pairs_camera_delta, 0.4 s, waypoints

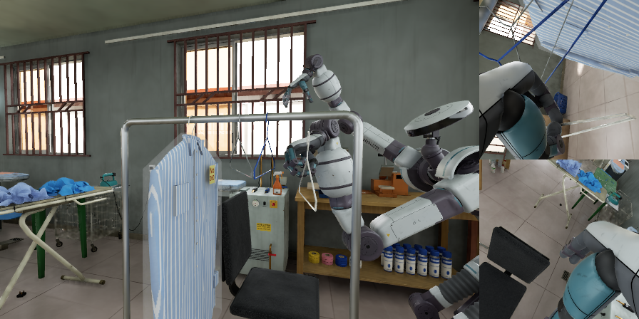R 346 -338 1432, 12 99 1, -96 12 26, 119, tips 21 -14 152, 30 130 154, 6 130 155. L 202 54 777, -2 80 -59, 95 19 24, 0, tips 20 -50 133, 28 -65 136, 9 -54 87. Camera 1247, 1 -100 -4

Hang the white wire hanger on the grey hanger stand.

R: position x=+0 y=+0 z=-1 rotation rx=-0.2 ry=+0.0 rz=+0.5 | L: position x=-1 y=-7 z=-4 rotation rx=-0.1 ry=+0.1 rz=+0.0 grip=+1 thumb thumb_x=+4 thumb_y=-4 thumb_z=-2 index index_x=+1 index_y=+4 index_z=-2 middle middle_x=+0 middle_y=+0 middle_z=+0
